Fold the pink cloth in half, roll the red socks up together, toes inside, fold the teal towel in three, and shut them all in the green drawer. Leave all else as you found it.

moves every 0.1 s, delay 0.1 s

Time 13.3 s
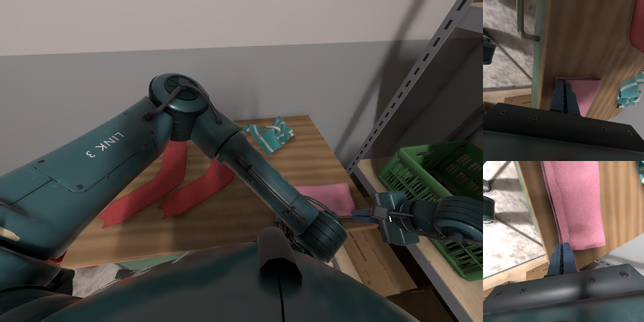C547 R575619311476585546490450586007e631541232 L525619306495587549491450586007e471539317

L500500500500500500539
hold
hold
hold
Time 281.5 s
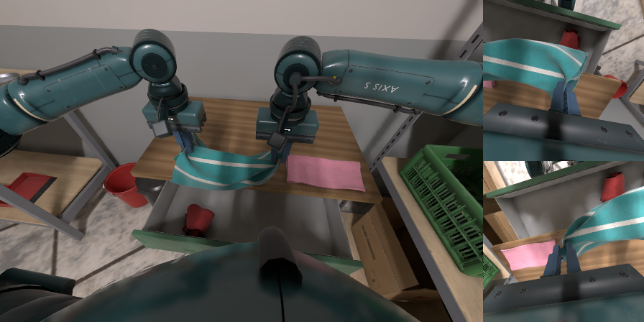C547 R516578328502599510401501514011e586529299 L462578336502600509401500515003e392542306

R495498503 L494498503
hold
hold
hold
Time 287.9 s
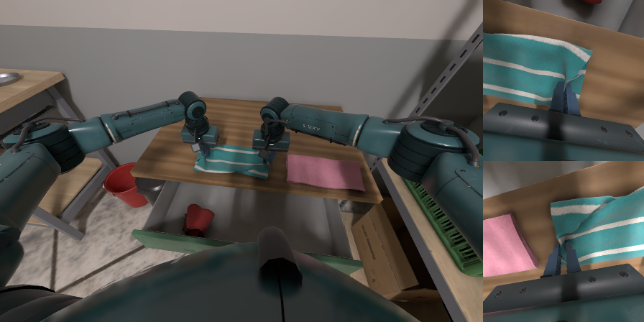C547 R519619363502599514401500514011e570550304 L465619371502599514401500515003e407558313

R501499510503500500500 L500499506503500500500
R501499513504500500500 L501499508504500500500
R502499514504500499500 L501499510504499499500
R502500514504500499500 L501500511504499499500
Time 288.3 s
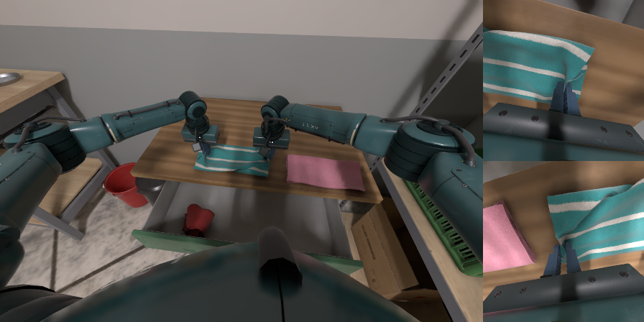C547 R519618368502598518401500514011e569550304 L465618374503598519401500514003e408558313

R502501514504500499500 L501502510504500500500
R502503511504500500500 L502503509503501500500
R501503507503500500500 L501503507502500500500
R501502505 L501502505502500499500
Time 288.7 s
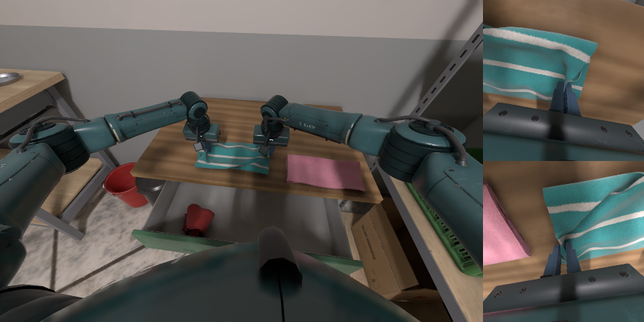C547 R520619373503597523401500515011e567551304 L465619378503597523401500514003e409558314

R500501503
hold
hold
R500500500500500500533 L500500500500500500540
L500500500500500500540
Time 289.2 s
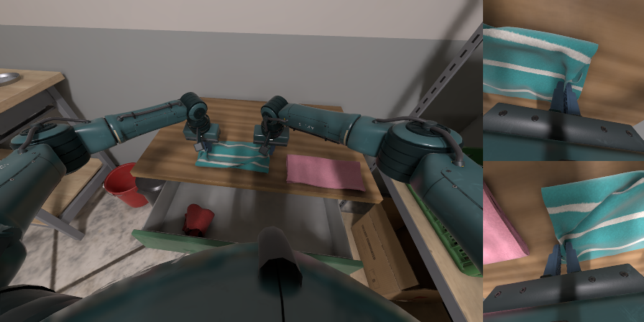C547 R520620373503597523401500514011e566551304 L466619379504597524401500515003e409559314

L500500500500500500537
hold
hold
hold
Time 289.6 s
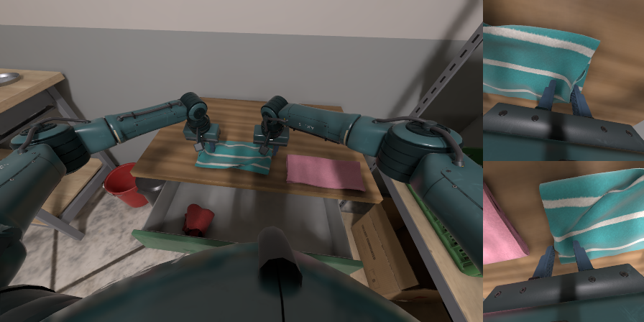C547 R520620373503597523401500514044e566551304 L466620379504597524401500514038e409559314

hold
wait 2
R501500500 L499500500
R503500500 L498500500
R504499499 L496500501
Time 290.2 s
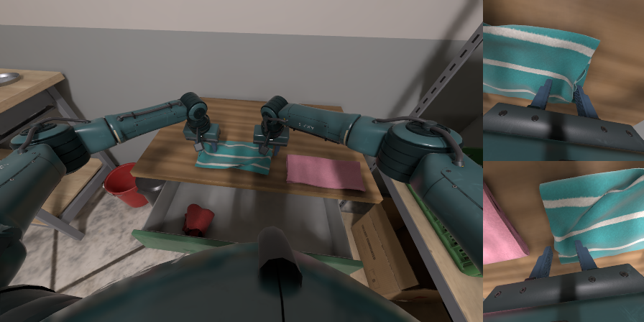C547 R520620373503597523401500514044e566551304 L465619379504597524401500515044e409558313

R505499499 L495500501500500501500
R506499499501500499500 L494499501
R506498499 L494498501
R507495499 L493495501
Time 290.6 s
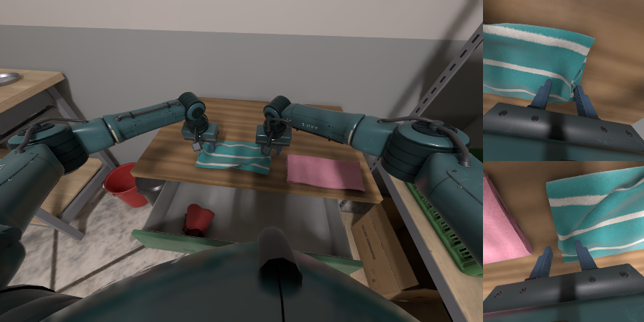C547 R522619373504597524401500514044e569550304 L463619379503597524401499515044e407558313

R508491498 L492491501
R509485497 L491485500
R509481495 L491480498e491487499
R507477492499500500500 L490476495499500500500
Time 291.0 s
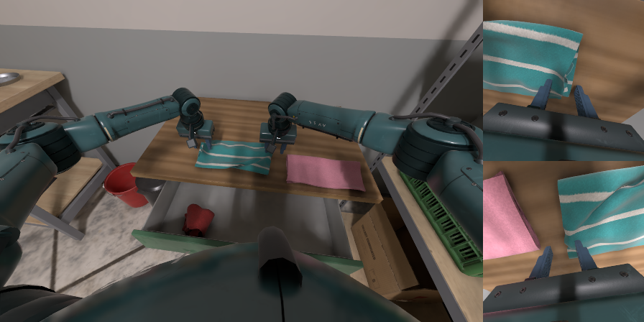C547 R526614372504597525401500514044e574547303 L460614379503597524401500515044e404555312

R506476487497500501500 L489475491498500500500
R506478478494500501500 L488478484494500501500
R506483470491500501500 L487482478491500502500
R504489471491501501500 L488489479492500501500
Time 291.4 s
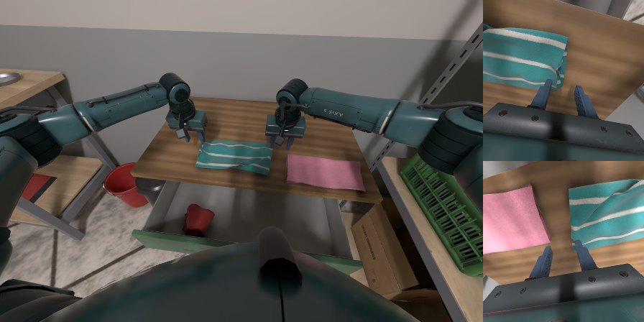C547 R529604365503598519401500514044e582542301 L455604374502598518401500515044e399550310

R503494477493501501500 L491494484493500501500
R502498487496500501500 L495498491
hold
R500501500499500500500
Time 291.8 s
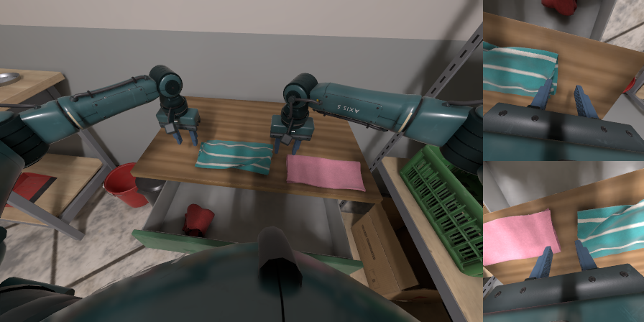C547 R530602357502599511401500515044e585541300 L451602368501599511401500515044e397550309

hold
hold
R498502508503500500494 L503502507502500499494
R495504518506500500500 L508505515504500498500
